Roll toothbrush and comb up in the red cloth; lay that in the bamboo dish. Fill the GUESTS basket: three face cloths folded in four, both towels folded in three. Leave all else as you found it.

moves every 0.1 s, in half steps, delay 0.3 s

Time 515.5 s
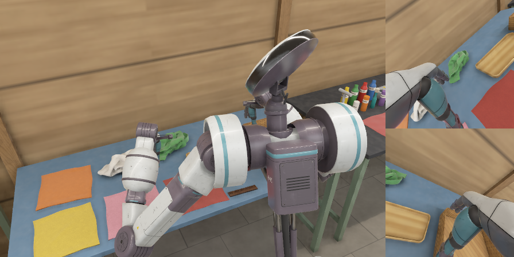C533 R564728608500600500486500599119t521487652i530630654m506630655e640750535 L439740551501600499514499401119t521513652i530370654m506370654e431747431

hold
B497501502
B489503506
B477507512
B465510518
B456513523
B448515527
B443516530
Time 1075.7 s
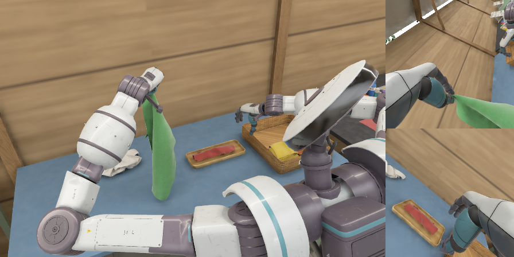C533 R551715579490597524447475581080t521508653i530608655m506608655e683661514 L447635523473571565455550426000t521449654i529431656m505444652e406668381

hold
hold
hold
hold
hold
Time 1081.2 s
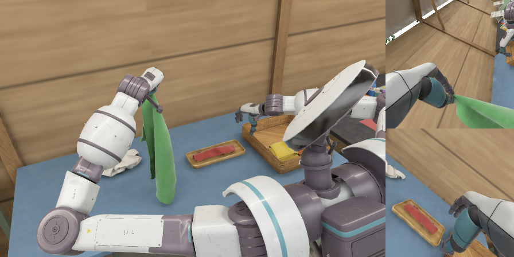C533 R551715579490597524447475581080t521508653i530608655m506608655e683661514 L447635523473571565455550426000t521449654i529431656m505444652e406668381

hold
hold
hold
hold
hold
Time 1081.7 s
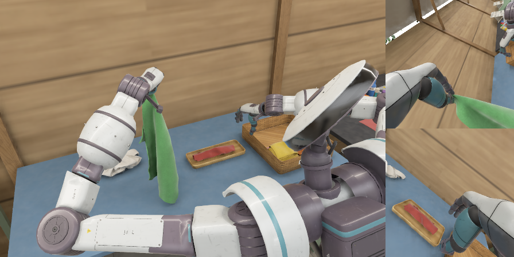C533 R551715579490597524447475581080t521508653i530608655m506608655e683661514 L447635523473571565455550426000t521449654i529431656m505444652e406668381

hold
hold
hold
hold
hold
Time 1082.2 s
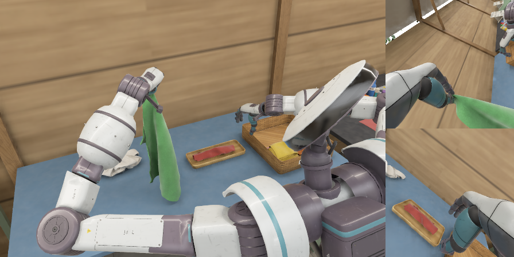C533 R551715579490597524447475581080t521508653i530608655m506608655e683661514 L447635523473571565455550426000t521449654i529431656m505444652e406668381

hold
R498498495500502504500t500505500i500497500m500496500 L497500503498496496500
R495496489500504509500i500496500m500495500 L497500508499490492500
R493494484497506512500t500502500i500499500m500499500 L497498512499486487500
R489492479496506515500t500508500i500496500m500498500 L497498512499484483500e502498519
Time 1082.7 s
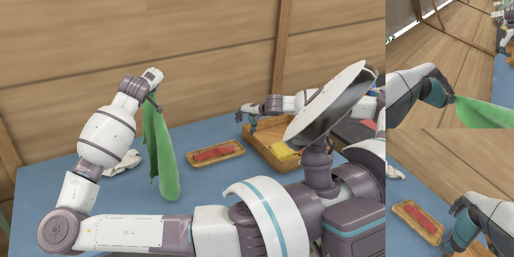C533 R551715579490597524447475581080t521508653i530608655m506608655e683661514 L447635523473571565455550426000t521449654i529431656m505444652e406668381

R486492478496508517500t500501500i500499500 L495500513499482483500
R484492474497510519500t500503500i500498500 L493502514499482483500
R483492472496510521500t500498500 L492500517499482483500
R483494472496508521500t500498500 L492500517499480483500
R482494473496508521500 L493500518499478483500t505466484
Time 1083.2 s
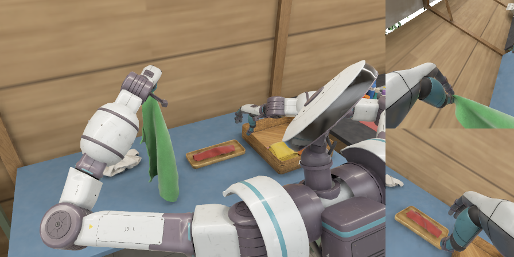C533 R548713574479595522455471585068t521515653i530603655m506604655e685664513 L446635526474575560471554421000t520448654i529432656m505444652e407668386

R479494472494510522500e499514498 L495500518499480483500
R478494470494512522500e497514499 L494502516499480483500
R477496468494510522500 L492502517499478483500
R475496467495510524500 L492504517498478486500
R475496467495512524500 L493504518498480486500
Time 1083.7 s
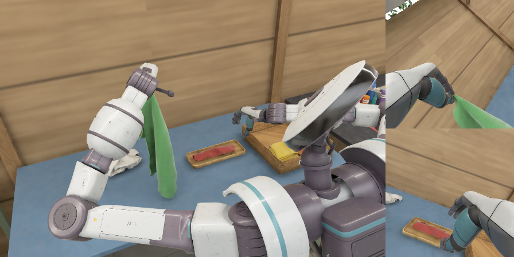C533 R542710566462590521470467589070t521513653i530603655m506603655e686669512 L444636531477580555496556417000t520448654i529432655m505444652e408669394

R473498468497512523500 L493502518498480486500
R470498467497510523500 L491502519499480487500
R470498467495510524500e482530504 L493504518497480488500
R470496467495512524500e478530505 L493504518497482488500
R469498465495512524500e474538505 L493502518498482490500
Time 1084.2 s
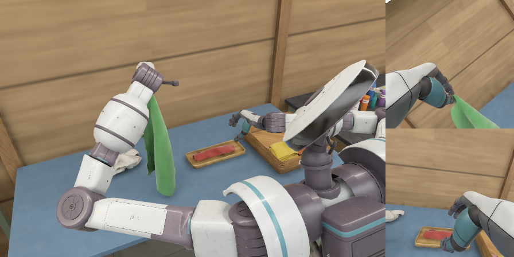C533 R535709557446581522487466593070t521513653i530603655m506603655e684677512 L442637535479585549520553418000t520448653i529432655m505444652e411670403

R467500464495510524500e471542504 L492506517498482490500
R465500465495510524500e467544504 L494506516497480488500
R466498467495512524500e462546504 L494504516499480487500
R465500465495512524500e458550503 L494504516500480489500
R462500464497510523500e453552503 L493504514498480490500
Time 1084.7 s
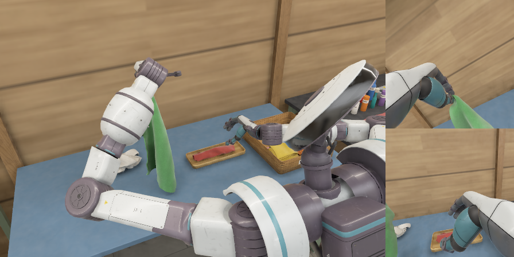C533 R526707548431568525504470595070t521513653i530603655m506603655e678686513 L440638540481588544540548422000t520448653i529432655m505444652e414669412

R461500465497510523500e450554500 L495504513498480490500
R461502465495512524500e445554498 L495504513498480490500
R460502463495512524500e440556498 L495506513500478489500
R457502462495512524500e437558495 L494506511500478489500
R453502462495512524500e431558491 L496506511498478490500
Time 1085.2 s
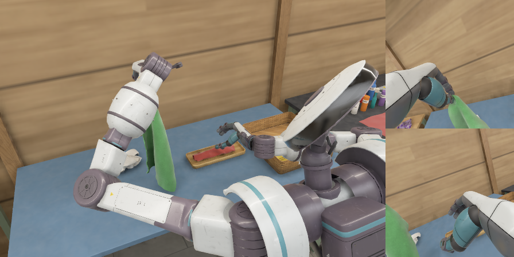C533 R516706539420552530520477595070t521513653i530603655m506603655e666700514 L438640544483591539559541430000t520448653i529432655m505443653e417669421

R451498463497512523500e427556488 L495504509499478492500
R453504462497510523500e426558485 L498510510498478490500
R450504461495510524500e425560478 L495508509500476489500
R452500464495510524500e424568466 L498504510500478491500
R458500468497510519500e432574454 L496504506499480494500
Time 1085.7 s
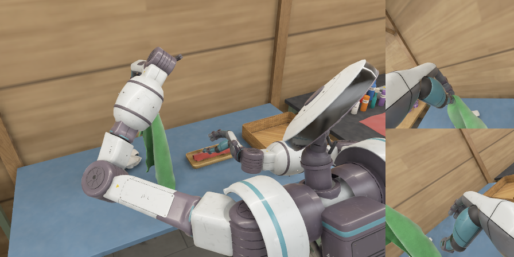C533 R503706529414535537535487593070t521513653i530603655m506603655e648715512 L437641547485593535576533444000t519448653i529432655m505443653e421667429

R468504472498508514500e447566453 L497506503498484495500
R477500482499506512500e462546464 L501500502498488496500
R487502490e480524480 L501500502
L501502502
R500500500501500502500
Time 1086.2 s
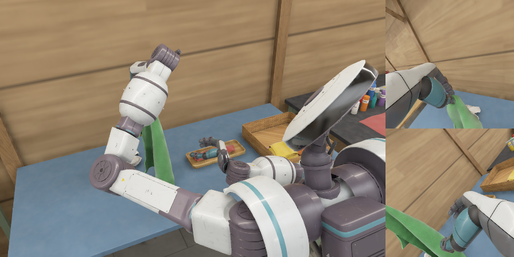C533 R492705520412520544544498590070t521513653i530603655m506603655e629733503 L436643549487594531588526460000t519448653i529432655m505443653e425666435

hold
hold
hold
hold
hold
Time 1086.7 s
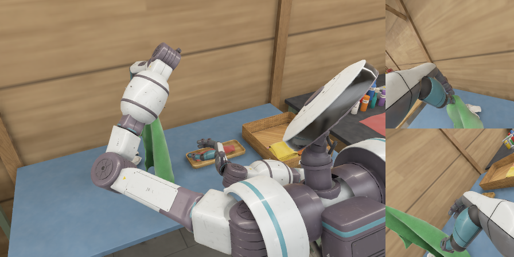C533 R490706519412517545545500589070t521513653i530603655m506603655e627736500 L436643549486594531589525462000t519448653i529432655m505443653e426666436

hold
hold
hold
hold
hold
hold
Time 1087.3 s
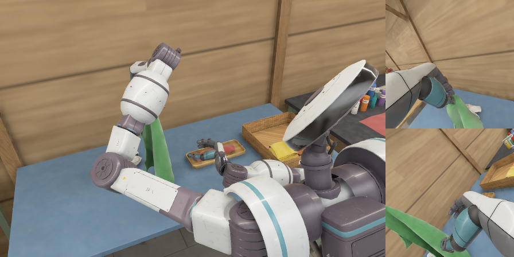C533 R490706519412517545545500589070t521513653i530603655m506603655e627736500 L436643549486594531589525462000t519448653i529432655m505443653e426666436

L500490500502496499500
L500480500503490497500
L502470499504486494500
L503464501504482494500
L503460501502482495500e514462522
L503464501502482495500e503442507
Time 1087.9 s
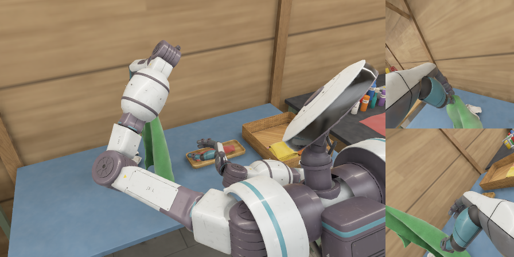C533 R490706519412517545545500589070t521513653i530603655m506603655e627736500 L436641549487594531591524466000t519448653i529432655m505443653e427665438

L500470500502486495500e495438493
L499480498503490497500e494454492
L499488498e498476496
R500500500 Le499492498
hold
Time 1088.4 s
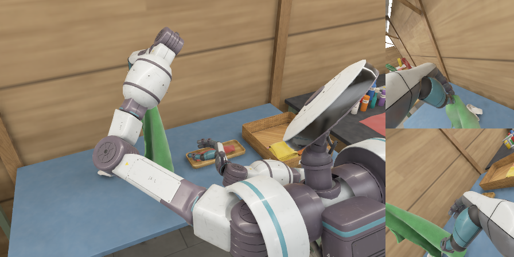C533 R490706519412517545545500589070t521513653i530603655m506603655e627736500 L436632549487594532596520481000t519448653i529432655m505443653e429654441

hold
hold
hold
hold
hold
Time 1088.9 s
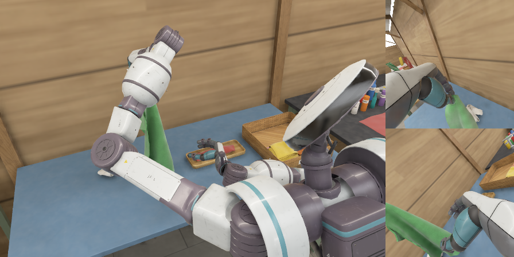C533 R490706519412517545545500589070t521513653i530603655m506603655e627736500 L436631549486594532596520482000t519448653i529432655m505443653e428650440

hold
hold
hold
hold
hold
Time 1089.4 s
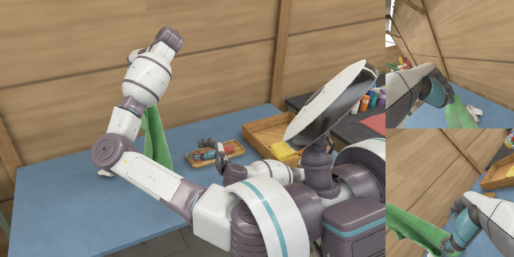C533 R490706519412517545545500589070t521513653i530603655m506603655e627736500 L436631549486594532596520482000t519448653i529432655m505443653e428650440

hold
hold
hold
hold
hold
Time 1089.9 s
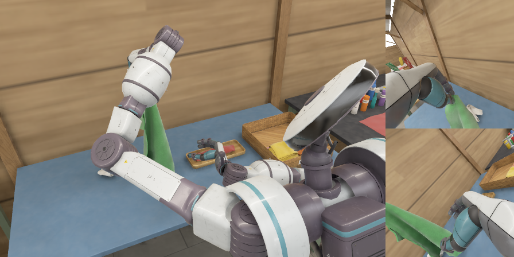C533 R490705519412517545545500589070t521513653i530603655m506603655e627736500 L436631549486594532596520482000t519448653i529432655m505443653e428650440

hold
hold
hold
hold
hold
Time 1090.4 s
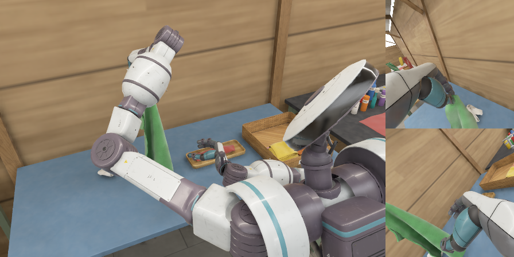C533 R490705519412517545545500589070t521513653i530603655m506603655e627736500 L436631549486594532596520482000t519448653i529432655m505443653e428650440

hold
hold
hold
hold
hold
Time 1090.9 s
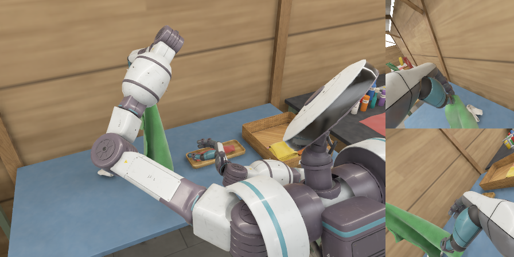C533 R490705519412517545545500589070t521513653i530603655m506603655e627736500 L436631549486594532596520482000t519448653i529432655m505443653e428650440

hold
hold
hold
hold
hold
